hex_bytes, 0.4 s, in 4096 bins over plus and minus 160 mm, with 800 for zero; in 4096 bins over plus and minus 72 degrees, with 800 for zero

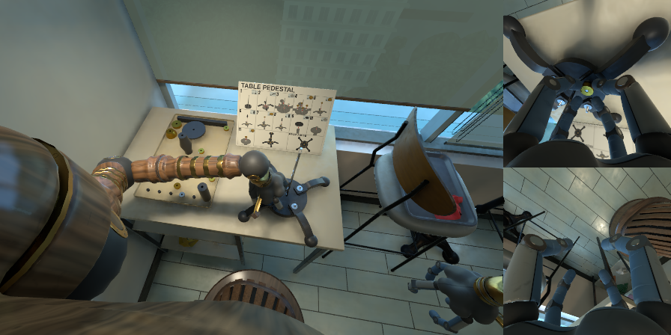R 557 768 31, 0 100 0, -95 0 31, 80, tips 0 -50 179, 50 0 179, 0 50 179, -50 0 179. L 84 762 364, 27 95 12, -86 30 -42, 34, tips 0 27 179, 26 0 179, 0 -26 179, -27 0 179. Base. Camera 1702, 0 84 55, 100 0 0

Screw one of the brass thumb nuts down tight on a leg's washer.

80080080080080080097E8008008008008008008008008008008008007FA8038057FE8012E5D3C800800800800800800800800800800800800800800800
